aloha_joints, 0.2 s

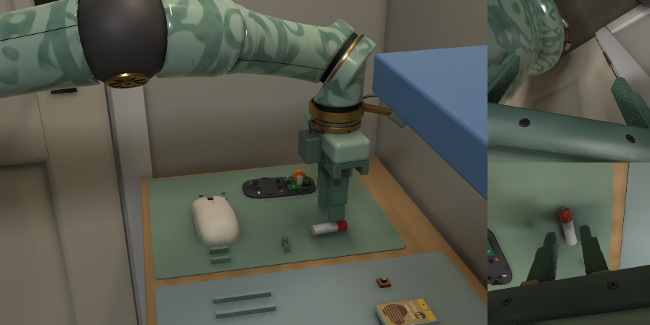R joints -20 106 5 58 144 -85 51, 422 -704 826, 0 1 -100, -84 -54 0, 27. L joints -61 10 -4 122 8 -47 7, 18 252 527, 7 0 -100, 32 95 2, 110. Torso joints 181. Camera -280 -809 1256, 84 28 -46, 30 -95 -2
[-1.062, 0.174, -0.075, 2.125, 0.142, -0.825, 0.130, 1.00, -0.341, 1.856, 0.080, 1.016, 2.520, -1.475, 0.884, 0.25, 0.181]

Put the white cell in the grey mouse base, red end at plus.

[-1.062, 0.174, -0.075, 2.125, 0.142, -0.825, 0.130, 1.00, -0.420, 1.853, 0.113, 1.007, 2.523, -1.426, 0.855, 0.25, 0.181]
